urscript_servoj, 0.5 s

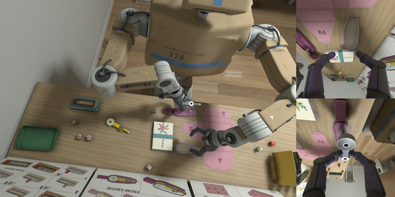R joints 93 13 -83 124 -69 -4 16, 268 16 893, -3 47 -88, -100 -7 0, 12, tips 0 -15 145, 0 14 146. L joints 99 17 -92 79 -69 16 -23, 458 58 892, 1 -41 -91, 100 2 0, 54, tips 0 35 146, 0 -35 147. Torso joints 424. Base. Camera 597 -162 1693, -38 -1 -92, -11 99 4
servoj([1.6257, 0.2346, -1.4467, 2.1610, -1.2032, -0.0688, 0.2827]) # right
rq_move(230) # right
set_thumb([0.000, -0.015, 0.145]) # right
set_index([0.000, 0.014, 0.146]) # right
servoj([1.7271, 0.2887, -1.6049, 1.3770, -1.2009, 0.2764, -0.3958]) # left
rq_move(146) # left
set_thumb([0.000, 0.035, 0.146]) # left
set_index([0.000, -0.035, 0.147]) # left
set_torso([0.424])
set_base([0.000, 0.000, 0.0000])

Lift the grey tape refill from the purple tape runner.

servoj([1.7450, 0.3199, -1.3312, 2.4157, -1.2333, 0.0534, 0.5283]) # right
rq_move(254) # right
set_thumb([0.000, -0.002, 0.140]) # right
set_index([0.000, -0.006, 0.136]) # right
servoj([1.8129, 0.4511, -1.5828, 1.6592, -1.2189, 0.3099, -0.2543]) # left
rq_move(191) # left
set_thumb([0.000, 0.027, 0.145]) # left
set_index([0.000, -0.026, 0.145]) # left
set_torso([0.420])
